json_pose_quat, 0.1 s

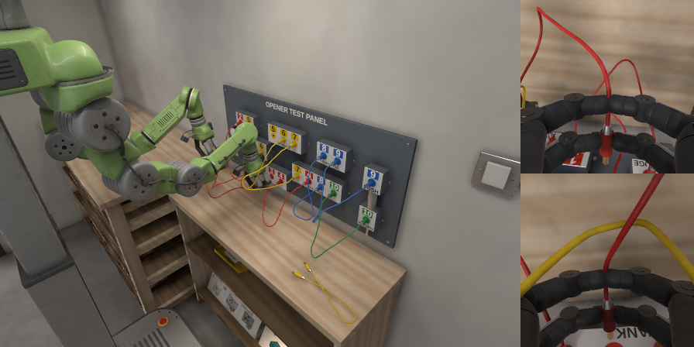R 611 -81 105, 17 -1 -99, 6 100 0, 0, tips 18 -6 130, 18 4 129, -18 12 129, -18 -11 129. L 515 99 217, 14 -10 -98, -1 99 -10, 0, tips 19 6 130, 18 -4 130, -18 -11 129, -18 11 129. Base. Camera -50 -914 805, 54 67 -51, 76 -65 -6
{"right": {"position": [0.611, -0.081, 0.105], "rotation": [0.084, 0.031, 0.996, -0.003], "gripper": 0.000, "thumb": [0.018, -0.006, 0.130], "index": [0.018, 0.004, 0.129], "middle": [-0.018, 0.012, 0.129], "ring": [-0.018, -0.011, 0.129]}, "left": {"position": [0.515, 0.099, 0.217], "rotation": [0.071, -0.007, 0.996, -0.052], "gripper": 0.000, "thumb": [0.019, 0.006, 0.130], "index": [0.018, -0.004, 0.130], "middle": [-0.018, -0.011, 0.129], "ring": [-0.018, 0.011, 0.129]}, "base": [0.000, 0.000, 0.000]}

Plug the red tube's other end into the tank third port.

{"right": {"position": [0.623, -0.081, 0.107], "rotation": [0.084, 0.023, 0.996, -0.002], "thumb": [0.018, 0.002, 0.123], "index": [0.018, -0.010, 0.120], "middle": [-0.018, -0.002, 0.121], "ring": [-0.018, 0.003, 0.121]}, "left": {"position": [0.516, 0.099, 0.217], "thumb": [0.019, -0.003, 0.123], "index": [0.018, 0.011, 0.119], "middle": [-0.018, 0.003, 0.121], "ring": [-0.018, -0.003, 0.121]}}
